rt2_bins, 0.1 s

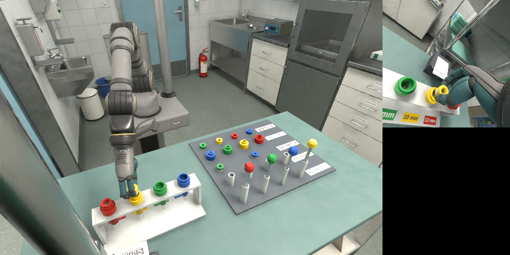R 592 -153 166, 0 0 -100, 92 -38 0, 21, tips 13 21 105, 17 55 105, 3 55 105. Base. Camera 972 -144 595, -75 32 -58, 41 91 -3

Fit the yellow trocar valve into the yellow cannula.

0 127 128 125 128 128 128 236 128 128 128 128 128 128 128 128 128 128 128 128
